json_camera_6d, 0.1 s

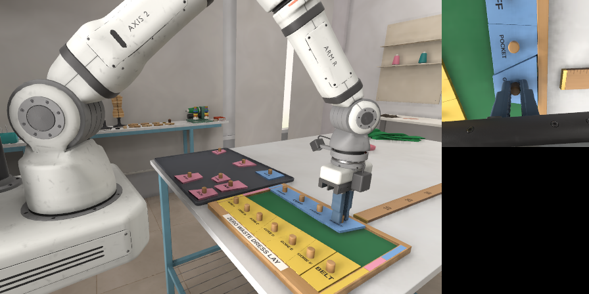R 267 153 538, 0 97 26, 88 -13 47, 12. Base. Camera 318, 0 -97 -25
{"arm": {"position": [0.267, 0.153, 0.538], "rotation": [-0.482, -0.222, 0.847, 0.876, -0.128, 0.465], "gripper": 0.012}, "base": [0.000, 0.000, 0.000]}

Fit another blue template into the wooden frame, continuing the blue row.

{"arm": {"position": [0.268, 0.155, 0.540], "rotation": [-0.482, -0.222, 0.847, 0.876, -0.128, 0.465], "gripper": 0.000}, "base": [0.000, 0.000, 0.000]}
